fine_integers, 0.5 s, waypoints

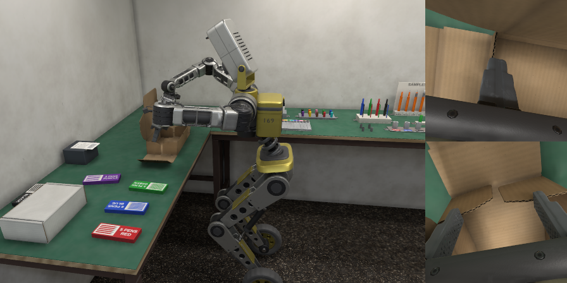R 453 -173 846, -3 0 -100, -100 0 3, 86. L 479 49 843, 39 -2 -92, -3 -100 0, 0. Base. Camera -62 1448 1432, 16 -91 -38, -99 -17 -3
45280,-17299,84619,22041,-22091,-375,8583,47885,4942,84325,30693,-498,6172,0,0,0,0

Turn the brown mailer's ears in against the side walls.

45430,-17413,83420,22200,-22224,43,6928,47871,4976,83656,30748,-504,5995,129,4,1,-3
